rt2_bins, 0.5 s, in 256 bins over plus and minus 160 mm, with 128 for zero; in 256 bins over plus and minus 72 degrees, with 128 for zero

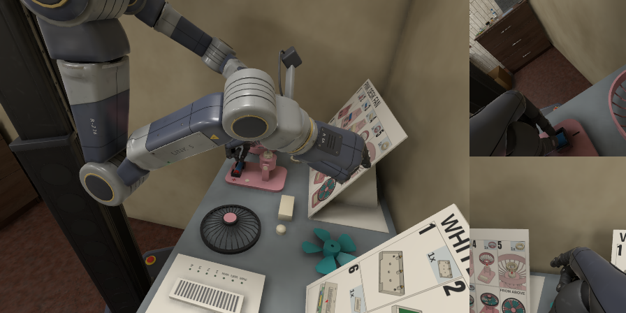R 447 -267 238, 38 55 -74, 82 -57 0, 72, tips 15 -12 123, 15 106 124, 6 44 75, -10 40 66, -21 39 60. L 341 62 51, 5 9 -99, 87 -50 0, 0, tips 15 -40 125, 16 -54 126, 6 -44 74, -10 -40 66, -22 -39 59. Base. Camera 191 -602 490, 17 83 -54, 98 -22 -3

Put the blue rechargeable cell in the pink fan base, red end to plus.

0 128 128 128 128 128 128 65 128 128 128 128 128 128 128 128 128 128 128 128 128 128 128 130 127 113 128 128 128 255 129 128 127 128 129 128 128 128 125 128 128 125 129 128 125 128 128 128
